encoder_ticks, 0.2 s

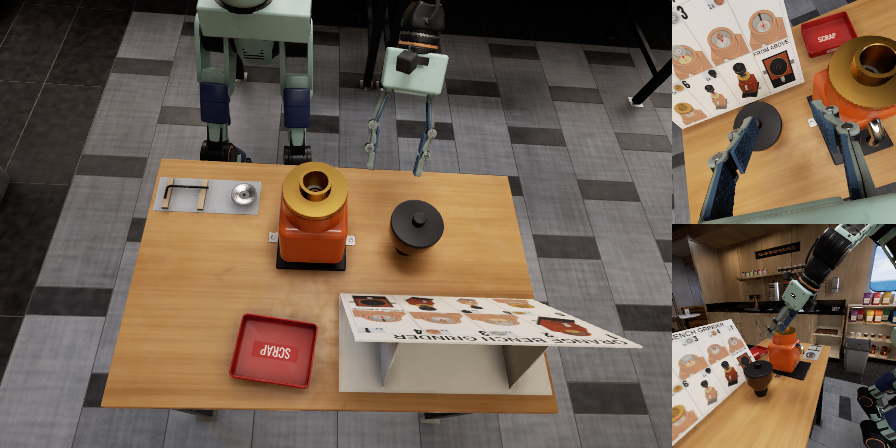R joints -8 35 50 97 -75 58 98, 562 332 252, 62 -7 -78, -11 -99 -1, 72. Torso joints 315. Base. Camera 1004 183 850, -46 6 -89, -1 100 8
1951,2449,2612,3156,1197,2711,3160,72,315,0,0,2048

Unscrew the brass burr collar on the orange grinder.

1994,2431,2627,3120,1261,2768,3134,72,316,0,0,2048
